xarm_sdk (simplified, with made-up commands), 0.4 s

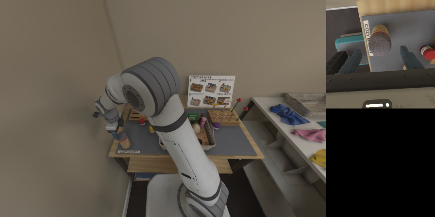R 388 399 183, 0 -1 -100, 100 -4 0, 81. Base. Camera 5 147 748, 71 -2 -70, -3 -100 0
arm.set_servo_cartesian([387.7, 398.9, 182.6, 179.8, 0.5, 87.5])
arm.set_gripper_position(627)
base.move(0.0, 0.0, 0.0)

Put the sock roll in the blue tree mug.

arm.set_servo_cartesian([386.7, 399.3, 168.6, 179.8, 0.5, 87.5])
